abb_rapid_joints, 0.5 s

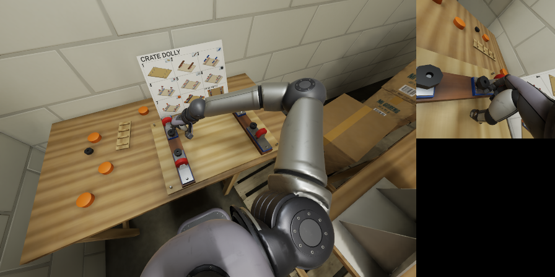R joints 108 46 56 109 -100 -32 24, 504 -56 70, 0 0 -100, 71 70 0, 27, tips 12 12 104, 11 66 105, 5 37 62, -9 34 55. Torso joints 734. Base. Head -23 57. Camera 116 -30 593, 50 -21 -84, -39 -92 0
MoveAbsJ [108.4,46.5,56.2,109.2,-99.8,-31.5,24.1], vmax, fine, tool0;
g_MoveTo 26.5;
Set_thumb [12.2,12.4,104.2];
Set_index [11.2,66.5,104.8];
Set_middle [5.5,36.6,62.5];
Set_ring [-8.5,34.0,55.3];
Set_torso [733.8];
Set_base [0.0,0.0,0.0];
Set_head [-22.8,57.3];

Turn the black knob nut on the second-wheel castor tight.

MoveAbsJ [108.0,42.0,57.0,112.0,-107.2,-32.9,35.6], vmax, fine, tool0;
g_MoveTo 25.2;
Set_thumb [12.3,12.4,104.2];
Set_index [13.7,65.1,105.3];
Set_middle [5.5,36.6,62.6];
Set_ring [-8.5,34.0,55.4];
Set_base [-0.2,0.0,0.0];
